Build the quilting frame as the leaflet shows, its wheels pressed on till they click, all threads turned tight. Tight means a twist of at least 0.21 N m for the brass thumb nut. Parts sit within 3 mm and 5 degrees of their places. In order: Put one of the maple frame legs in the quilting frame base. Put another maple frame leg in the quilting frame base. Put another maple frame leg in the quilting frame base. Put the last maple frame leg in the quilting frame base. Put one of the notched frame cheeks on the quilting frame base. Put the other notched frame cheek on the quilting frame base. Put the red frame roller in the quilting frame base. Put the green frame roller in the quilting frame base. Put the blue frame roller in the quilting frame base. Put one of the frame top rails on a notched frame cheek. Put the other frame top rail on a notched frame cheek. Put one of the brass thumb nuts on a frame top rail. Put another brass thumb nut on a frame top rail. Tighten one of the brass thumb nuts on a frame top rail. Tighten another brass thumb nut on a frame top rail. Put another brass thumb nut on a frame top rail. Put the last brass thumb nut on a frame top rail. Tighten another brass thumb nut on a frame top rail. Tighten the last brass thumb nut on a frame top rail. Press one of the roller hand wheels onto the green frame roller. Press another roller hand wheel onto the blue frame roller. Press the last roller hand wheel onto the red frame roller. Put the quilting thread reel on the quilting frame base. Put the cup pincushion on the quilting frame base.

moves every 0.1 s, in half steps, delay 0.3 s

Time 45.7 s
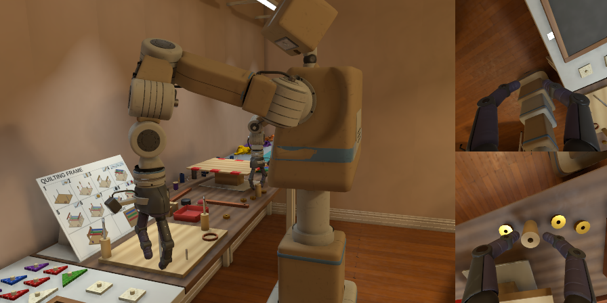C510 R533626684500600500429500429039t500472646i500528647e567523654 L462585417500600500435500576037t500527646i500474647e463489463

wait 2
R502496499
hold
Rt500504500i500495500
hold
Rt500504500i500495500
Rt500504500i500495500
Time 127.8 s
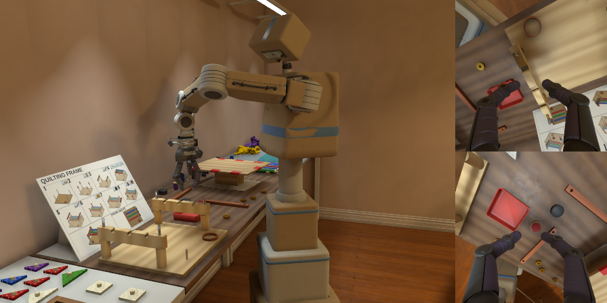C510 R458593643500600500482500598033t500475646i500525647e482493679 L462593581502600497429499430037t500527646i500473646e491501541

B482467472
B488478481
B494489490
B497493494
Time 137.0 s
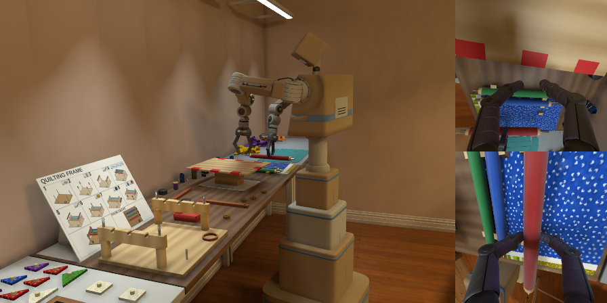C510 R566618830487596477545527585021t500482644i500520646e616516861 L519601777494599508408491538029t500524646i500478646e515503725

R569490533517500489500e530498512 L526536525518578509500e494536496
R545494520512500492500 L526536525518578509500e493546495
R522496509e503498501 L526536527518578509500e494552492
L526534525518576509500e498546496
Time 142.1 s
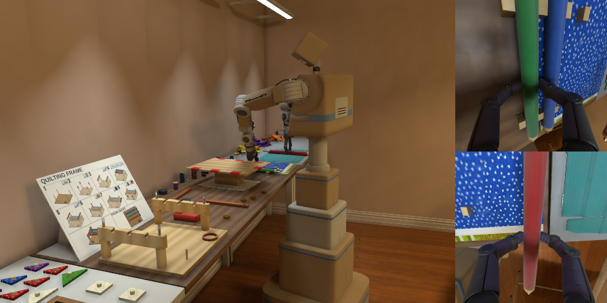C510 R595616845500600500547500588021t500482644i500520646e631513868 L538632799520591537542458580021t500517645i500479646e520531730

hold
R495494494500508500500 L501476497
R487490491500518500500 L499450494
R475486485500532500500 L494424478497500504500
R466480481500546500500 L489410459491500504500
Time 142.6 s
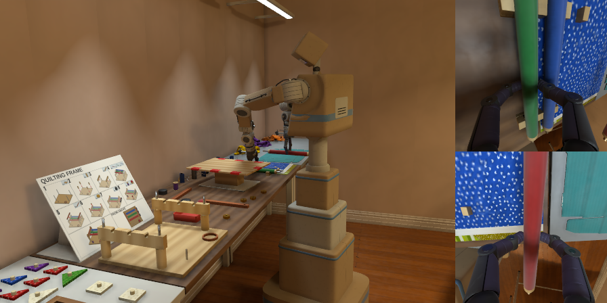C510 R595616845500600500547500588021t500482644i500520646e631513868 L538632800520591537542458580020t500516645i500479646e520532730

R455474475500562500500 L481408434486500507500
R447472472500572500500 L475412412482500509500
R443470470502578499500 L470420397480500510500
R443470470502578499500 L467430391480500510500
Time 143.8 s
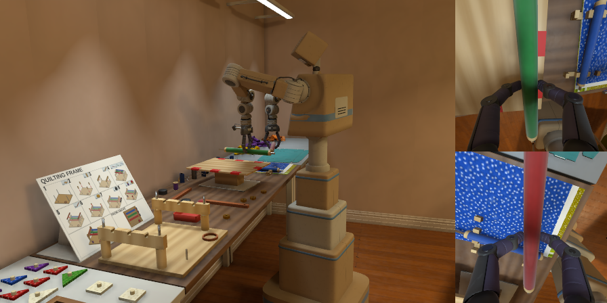C510 R567603832500600500597500477021t500482644i500520646e608510855 L524594753502600507546493588020t500516644i500479646e508492706

R445472473498576501500e460488448 Lt500465478i500554459
R447472472499576503500e460490444 L502498499498500501500
R449472473501572502500e461492443
R456472477501564502500e468492447
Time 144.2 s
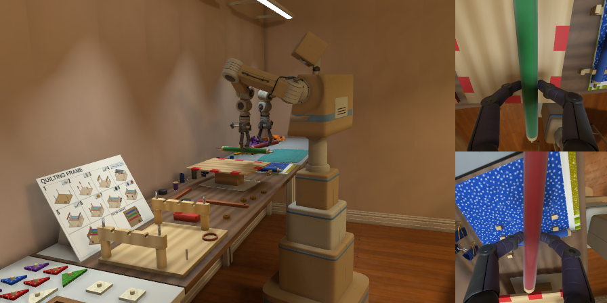C510 R554598826500600500570500428021t500482644i500520646e599506846 L521591744500600501547499588020t500516644i500479646e509487702

R470482484500548500500e476496456
R479486488501536502500e483492466
R488490494501520502500
hold
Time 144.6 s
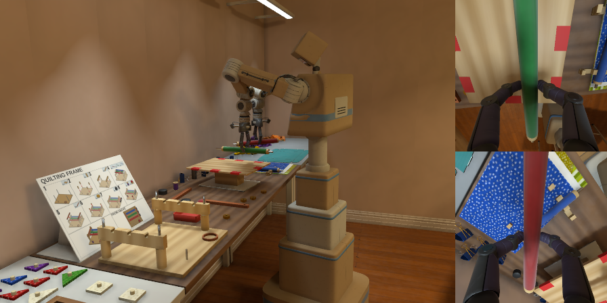C510 R543593821500600500526500403021t500482644i500520646e592504835 L521591744500600500547500588020t500516645i500479646e509487703

hold
hold
Rt500535480i500447458
hold
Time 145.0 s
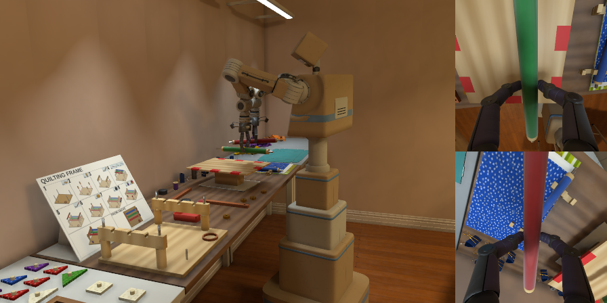C510 R539591819500600500509501400021t500482644i500520646e590502831 L521591744500600500547500588020t500516645i500479646e509487703

R507496501 L505496502
hold
R505498502 L505496502
hold
hold
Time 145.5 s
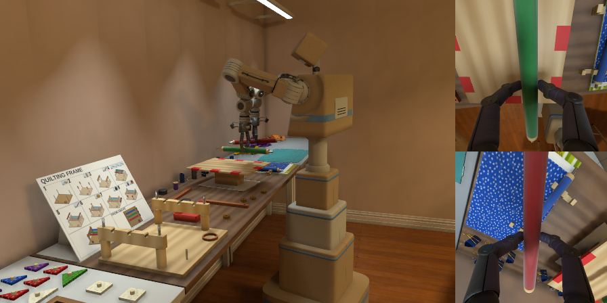C510 R540591819499600500509501400021t500482644i500519646e590502831 L521591744500600500547500588020t500516645i500479646e509487703

R504496500
B500502502
B498511510
B496525522
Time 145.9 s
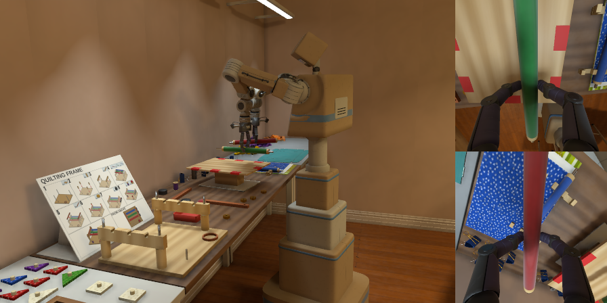C510 R540591819499600500509501400021t500482644i500519646e590502831 L521591745500600500547500588020t500516645i500479646e509487703

B494539534
B492548544
B490554549
B490557551
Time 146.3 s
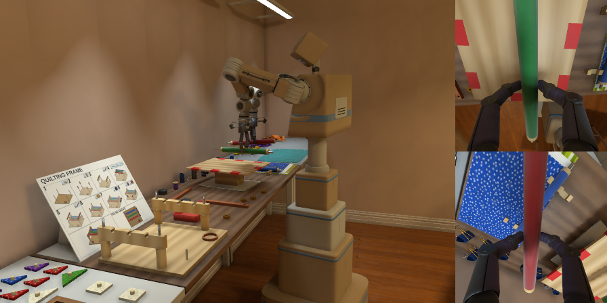C510 R534591811499600500513500401021t500482644i500519646e585502826 L519591736500600499543501590020t500516645i500479646e508487695

B491555549
B492548544
B493538535
Lt500465479i500554458 B496525523
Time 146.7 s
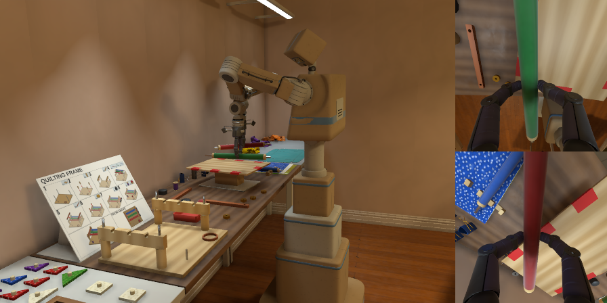C510 R515591776499600501527501404021t500482644i500519646e565502801 L510591699500600500530500595020t500516645i500479646e506487661

B498512511
B501510509
B503520518
B504536532
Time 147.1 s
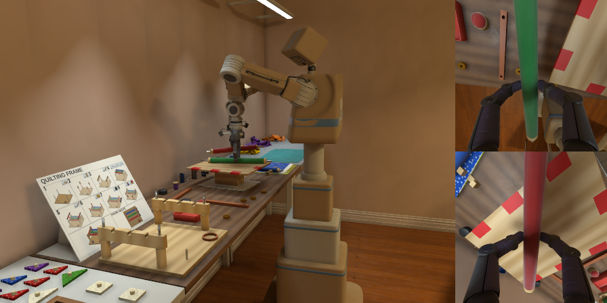C510 R506591753499600501536501407021t500482644i500519646e552502781 L508591676500600500521500598020t500516645i500479646e508487635

R498494483502500499500 B505549543
R500494482 B506556550
B506559553
B505558553
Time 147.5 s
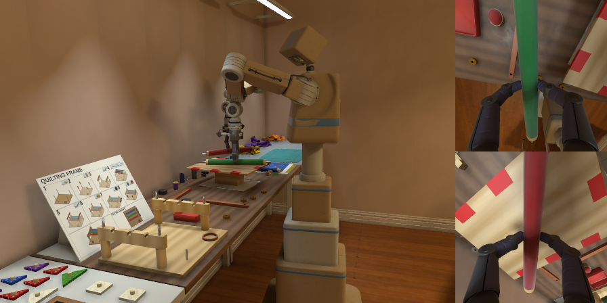C510 R498592739499600499542500409021t500482644i500519646e544502769 L506591662500600499514501599020t500516645i500479646e508487621

B505550545
B504541537
B503526523
B502513512
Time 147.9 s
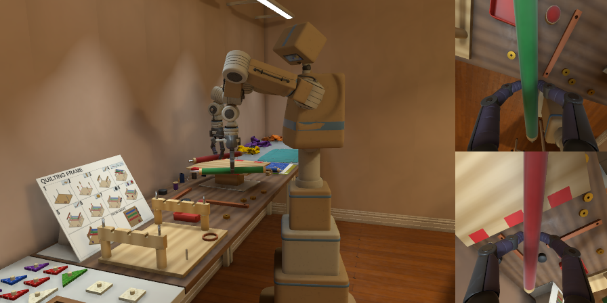C510 R484591699500600500555500416021t500482644i500519646e525502738 L502591624500600500499500600020t500516645i500479646e511487586

B504510510
B508520520
B514535533
B518546544
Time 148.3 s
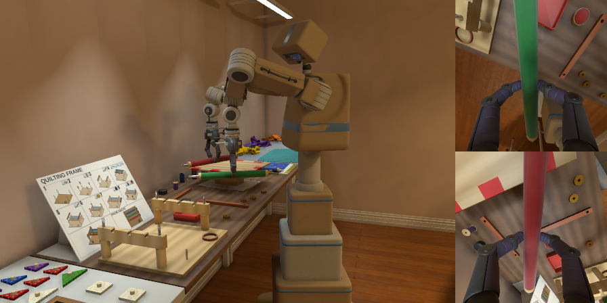C510 R480591683499600500560501420021t500482644i500519646e516502721 L503591610500600500494500600020t500516645i500479646e514487569

B521553550
B522557554
B521554551
B518547545
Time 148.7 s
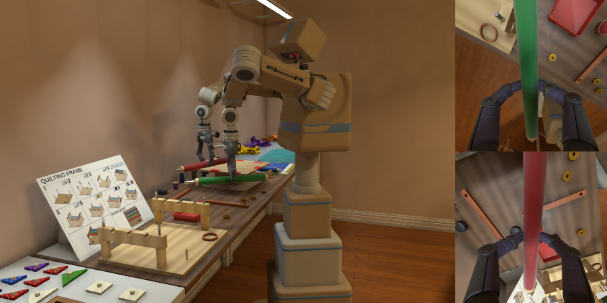C510 R471591657500600500568500426021t500482644i500519646e506503700 L501591586500600500483500599020t500516645i500479646e516488549

B514536535
B509523523
B505511511
B507509510
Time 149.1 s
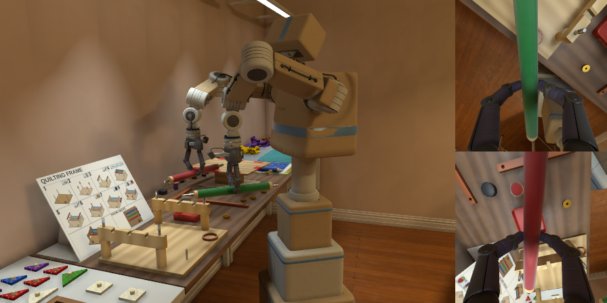C510 R463591619500600500577501437021t500482644i500519646e491502667 L503591553500600500470500595020t500516645i500479646e523487519

B514518520
B523530533
B530539543
Lt500466480i500554457 B534544549
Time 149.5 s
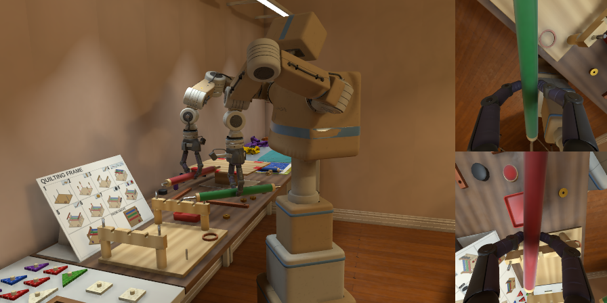C510 R461591610499600499580500440021t500482644i500519646e486502656 L504590546500600499466501594020t500516645i500479646e526487509

B536548553
B534545550
B530540545
B523531535
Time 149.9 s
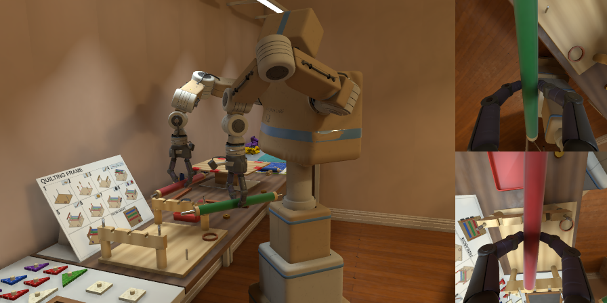C510 R454592574500600500587500451021t500482644i500519646e475503627 L505591516500600500454500589020t500517645i500479646e531488486

B515520522
B507509510
hold
hold
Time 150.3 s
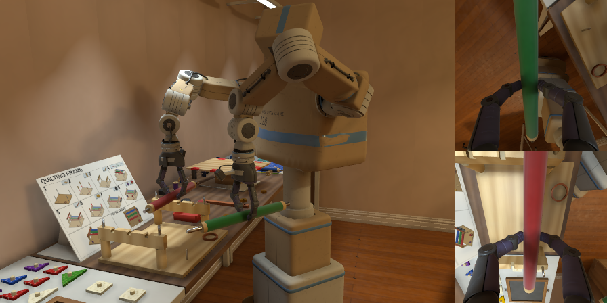C510 R452591543499600500592501461021t500482644i500519646e465502596 L510591491500600500444500583020t500517645i500479646e540487463

hold
hold
hold
hold
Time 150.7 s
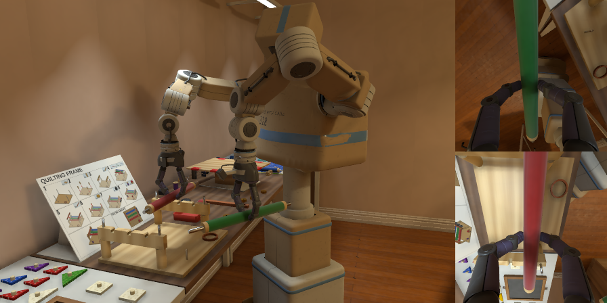C510 R452591542500600500593500462021t500482644i500519646e464502592 L510590491500600500443500582020t500517645i500479646e541487460

hold
hold
hold
R502500504502500499500
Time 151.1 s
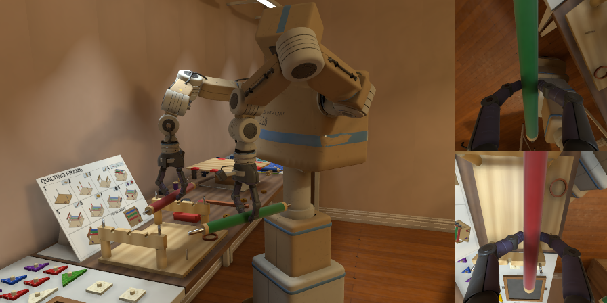C510 R452591541500600500593500462021t500482644i500519646e465502591 L510591489500600500443500582020t500517645i500479646e541487460

R501518511507500497500
R502536517513500494500
R501542515511500495500
R501538511
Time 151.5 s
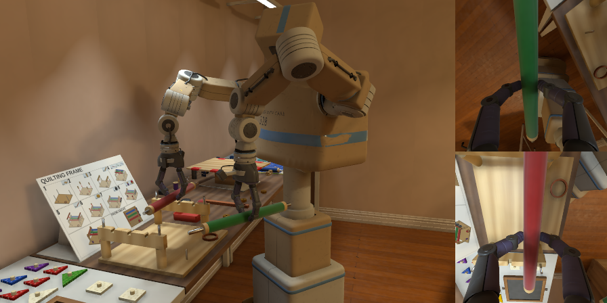C510 R452592541500600501593500462021t500482644i500519646e465502591 L510591490500600500443500582020t500517645i500479646e541487460

R502522508
R503506505501500502500
hold
hold
